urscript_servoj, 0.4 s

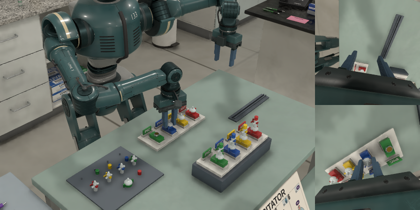R joints 73 11 -81 95 -106 97 89, 409 22 53, 1 0 -100, -13 -99 0, 25. L joints 125 81 -111 124 -78 98 -36, 339 344 187, 1 -1 -100, 98 19 0, 60. Torso joints 421. Base. Camera 1382 -754 946, -67 50 -55, 59 81 1
servoj([1.2784, 0.1986, -1.4118, 1.6633, -1.8540, 1.6913, 1.5498]) # right
rq_move(198) # right
servoj([2.1871, 1.4183, -1.9455, 2.1666, -1.3603, 1.7052, -0.6336]) # left
rq_move(115) # left
set_torso([0.421])
set_base([0.000, 0.000, 0.0000])

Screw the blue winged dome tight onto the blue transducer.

servoj([1.2140, 0.1901, -1.3441, 1.6627, -1.9126, 1.7453, 2.3685]) # right
rq_move(219) # right
servoj([2.1868, 1.4172, -1.9457, 2.1652, -1.3600, 1.7050, -0.6339]) # left
